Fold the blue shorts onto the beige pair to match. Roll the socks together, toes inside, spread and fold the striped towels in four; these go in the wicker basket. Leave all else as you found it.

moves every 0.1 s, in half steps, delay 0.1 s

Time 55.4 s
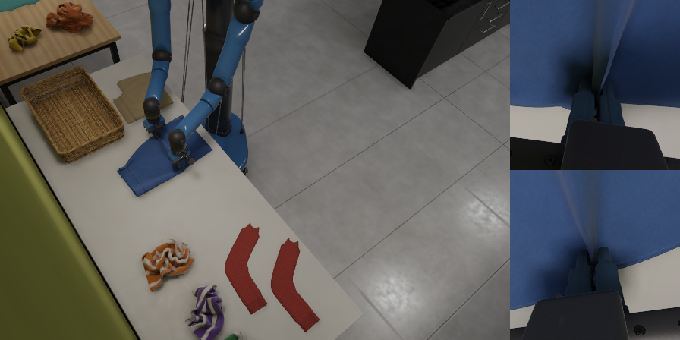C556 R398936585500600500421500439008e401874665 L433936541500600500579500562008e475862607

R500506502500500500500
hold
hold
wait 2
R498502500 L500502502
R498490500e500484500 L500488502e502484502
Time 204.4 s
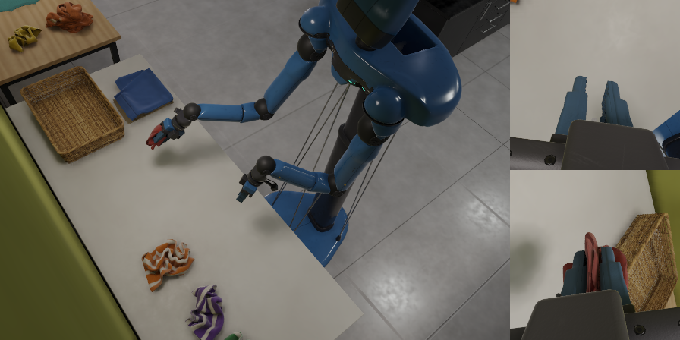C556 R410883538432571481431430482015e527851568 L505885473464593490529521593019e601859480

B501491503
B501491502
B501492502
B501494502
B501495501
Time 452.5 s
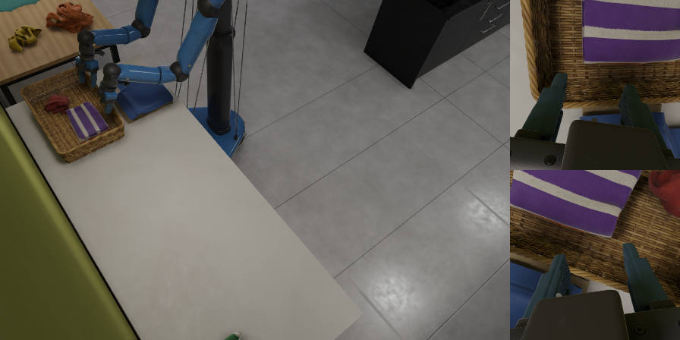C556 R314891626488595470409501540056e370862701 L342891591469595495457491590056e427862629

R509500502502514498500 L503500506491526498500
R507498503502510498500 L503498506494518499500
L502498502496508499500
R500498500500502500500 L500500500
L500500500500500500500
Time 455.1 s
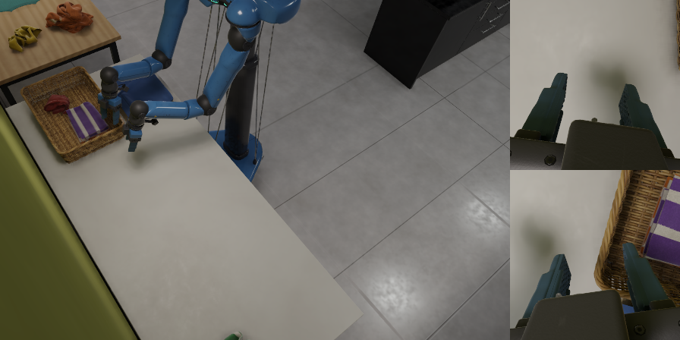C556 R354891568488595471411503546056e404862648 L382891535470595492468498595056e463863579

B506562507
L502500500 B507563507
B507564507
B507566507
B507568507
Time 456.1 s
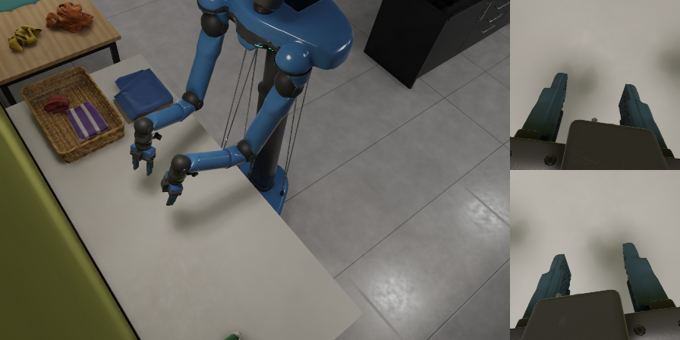C556 R402891501490595471409503540056e447862584 L432891469471595491463498593056e510863518

B508571507
B507570508
B507571508
B507570508
B507569507
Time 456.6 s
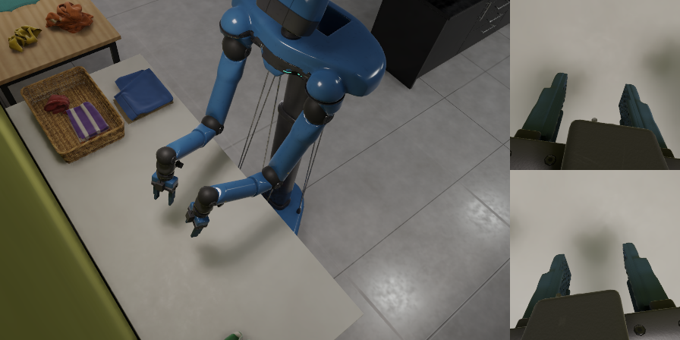C556 R429891466491595471407503538056e472862550 L460891435471595490460498592056e537863486

B507568507
B507567507
B507565508
B507564507
B507562507
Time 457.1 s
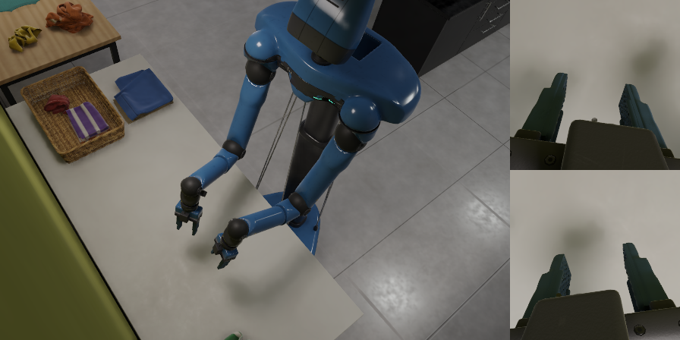C556 R456891433491595470406502535056e496862519 L488891404471595489458498591056e563863457

B506561507
B506559506
B506556505
B506553506
B505551506
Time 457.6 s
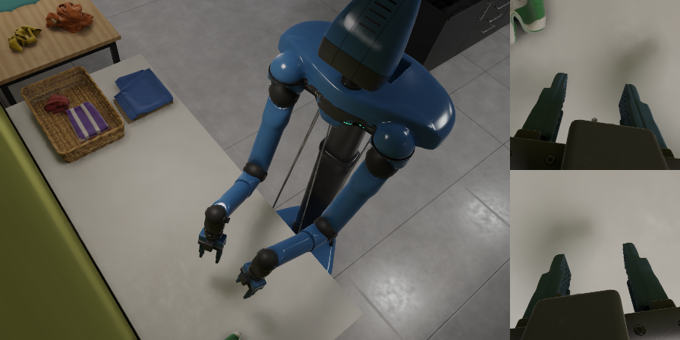C556 R480891406492595470406502533056e519862492 L513891377472595488455498589056e587863432

B505548505
B505545505
B505542505
B504540504
B504536504
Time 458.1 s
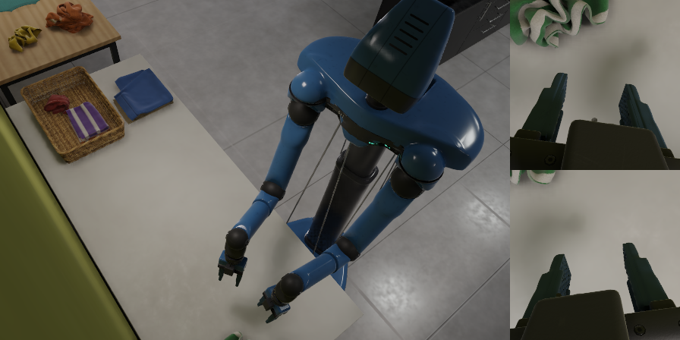C556 R499891384493595470405502531056e537862471 L533891356472595488454498589056e606863412

B503533504
B503529503
B503526502
B503522502
B502518502
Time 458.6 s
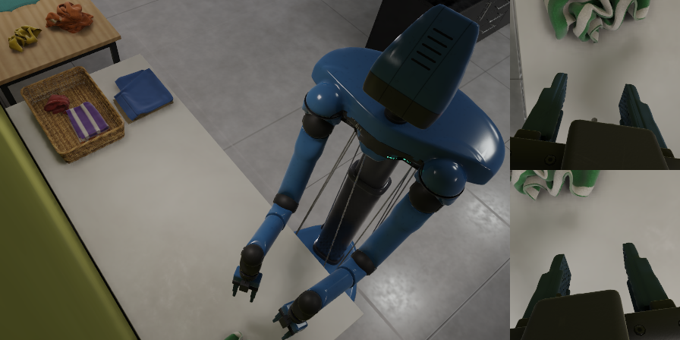C556 R512891371493595470405502530056e549862457 L546891343472595487453498588056e619863399

B501514502
B501511501
B501508501
hold
hold
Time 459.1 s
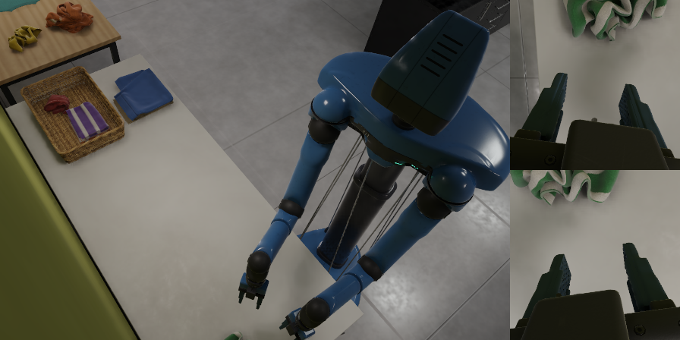C556 R517891366493595470404502529056e555862451 L551891338472595487452498588056e625863394

hold
hold
hold
hold
L498508502497496505497
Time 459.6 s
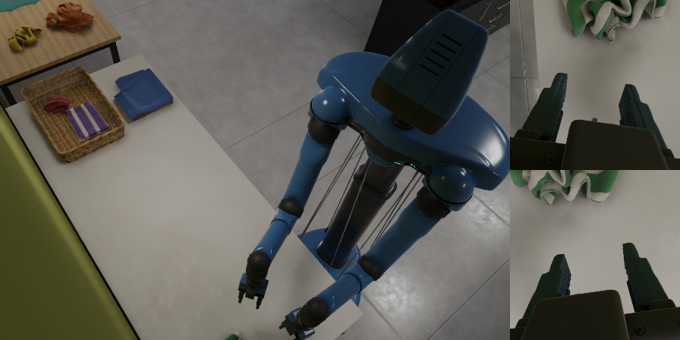C556 R517891366493595470404503529056e555862451 L551891338472595487452498588056e625863394

L494518509496490509500
L491528516493484516500
L487532519490478520500
L487534519488478523491
L489536516488478523486
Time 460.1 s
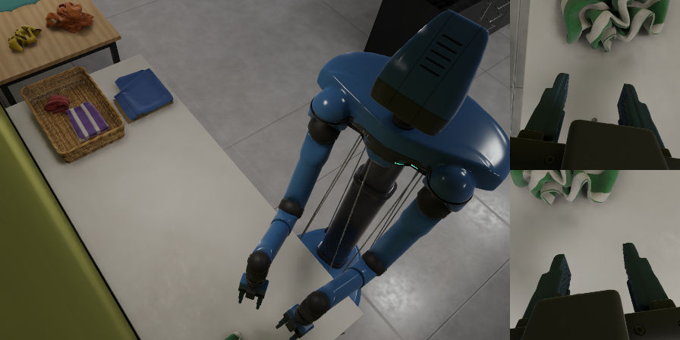C556 R517891366493595470404503529056e555862451 L548898342463590476440496580046e631867400

L489536518488478523500
L487536519488478523495
L487536519490476522500
L489536518490478520495
L489536514490480520500
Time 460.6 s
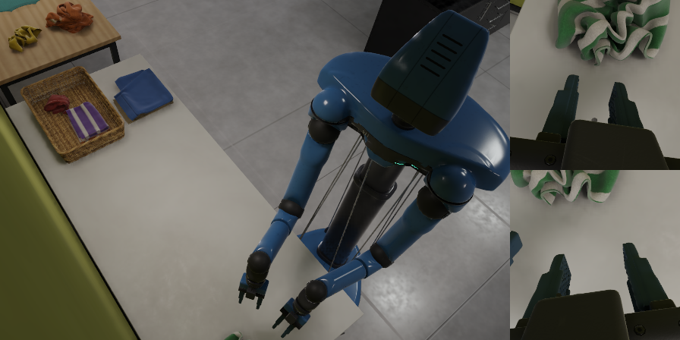C556 R517891366493595470404503529056e555862451 L545908346452577458426490566029e641870410

L485536509490480520497
L478542494492488514500
L471546479497494507500
L472538473
L479528478500500500500
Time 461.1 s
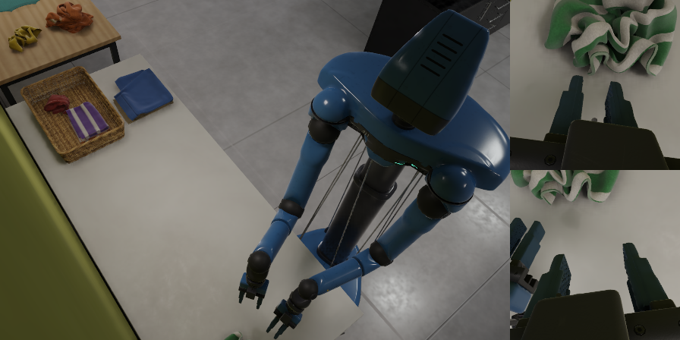C556 R517891366493595470404502529056e555862451 L539920345449568447419484557026e641871412

L492514489
L500502498
hold
hold
L495506497500500500497
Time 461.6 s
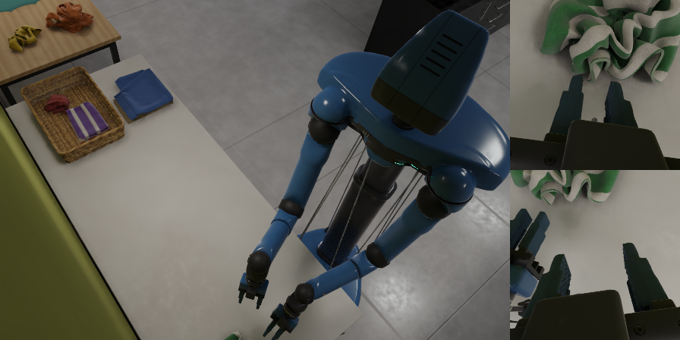C556 R517891366493595470404502529056e555862451 L537922343449568447420484557026e638870409

L490516492
L487524486
L483528485
L480530483500500500497
L480526481
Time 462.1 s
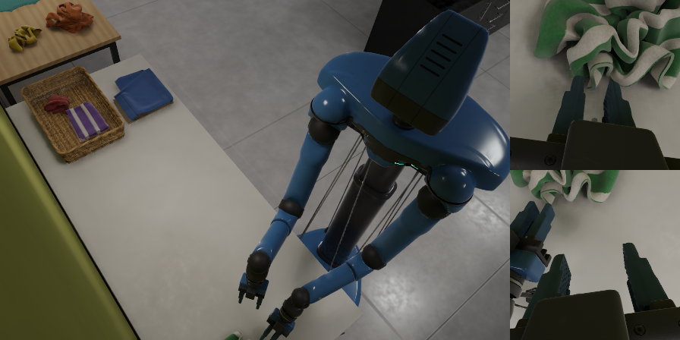C556 R517891366493595470404503529056e555862451 L534928340449568447420484557020e633868407

L484520483
L489514488
L495508495
hold
hold
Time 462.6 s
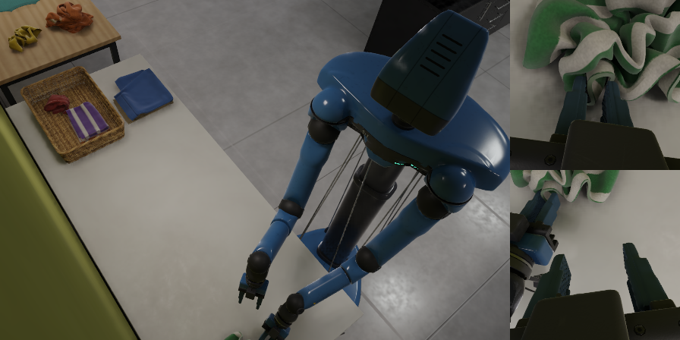C556 R517891366493595470404503529056e555862451 L530933336449568447420484557020e627866403

L502500500500500500492
L502500500500500500494
hold
hold
hold
L500500500500500500497
